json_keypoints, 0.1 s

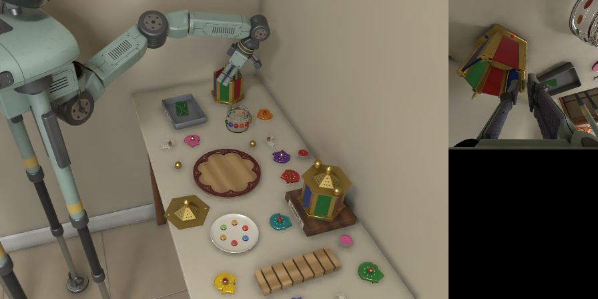R 810 -78 894, -25 40 -88, -87 -49 3, 17. Base. Camera -213 -1068 1775, 54 52 -66, 70 -71 2
{"arm": {"points": [840.5, -126.0, 999.2, 826.2, -69.0, 892.9, 793.9, -87.0, 894.1]}, "base": [0.0, 0.0, 0.000]}

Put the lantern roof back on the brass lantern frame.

{"arm": {"points": [832.1, -129.1, 1018.7, 819.9, -73.4, 911.5, 787.0, -90.3, 912.9]}}
